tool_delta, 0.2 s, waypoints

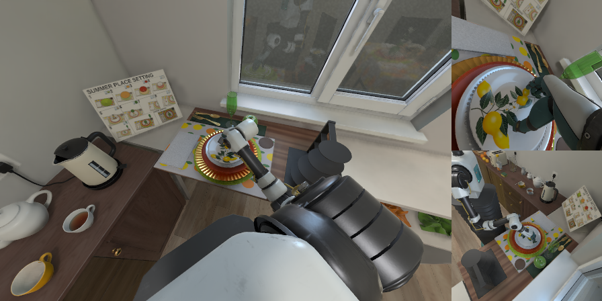R 15 607 503, -1 100 1, -48 -1 88, 84, tips 15 -2 125, 21 96 125, 3 97 126, -13 97 122, -28 98 106. Base. Camera 681, 0 79 61, 100 0 0

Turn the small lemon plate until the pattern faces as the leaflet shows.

R474507459501495487512t500490498i500507500m500509500r500510500l500507497 B500500500
